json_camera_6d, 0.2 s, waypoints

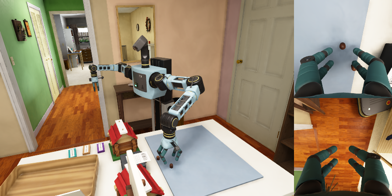R -516 -89 1753, 5 93 36, 33 32 -89, 26, tips 18 -21 131, 19 21 131, -19 22 131, -19 -21 131. L 118 314 900, 5 93 36, -94 16 -28, 48, tips 18 32 131, 19 -32 131, -19 -32 131, -19 32 131. Base. Camera 674, -5 -93 -36
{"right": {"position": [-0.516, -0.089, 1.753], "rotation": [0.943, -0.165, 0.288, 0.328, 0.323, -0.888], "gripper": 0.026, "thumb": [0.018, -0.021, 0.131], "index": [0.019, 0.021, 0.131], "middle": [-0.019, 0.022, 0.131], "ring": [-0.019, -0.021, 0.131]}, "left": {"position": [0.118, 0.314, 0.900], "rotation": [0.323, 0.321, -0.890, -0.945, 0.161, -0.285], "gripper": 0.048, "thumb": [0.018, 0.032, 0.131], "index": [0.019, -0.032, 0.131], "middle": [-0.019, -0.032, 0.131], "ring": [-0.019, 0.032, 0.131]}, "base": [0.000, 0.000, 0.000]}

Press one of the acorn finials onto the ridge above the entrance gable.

{"right": {"position": [-0.516, -0.089, 1.753], "rotation": [0.945, -0.157, 0.286, 0.323, 0.323, -0.890], "gripper": 0.026, "thumb": [0.018, -0.021, 0.131], "index": [0.019, 0.021, 0.131], "middle": [-0.019, 0.021, 0.131], "ring": [-0.019, -0.021, 0.131]}, "left": {"position": [0.120, 0.329, 0.907], "rotation": [0.329, 0.325, -0.886, -0.943, 0.168, -0.288], "gripper": 0.040, "thumb": [0.018, 0.028, 0.131], "index": [0.019, -0.027, 0.130], "middle": [-0.019, -0.027, 0.130], "ring": [-0.019, 0.027, 0.130]}, "base": [0.000, 0.001, 0.000]}
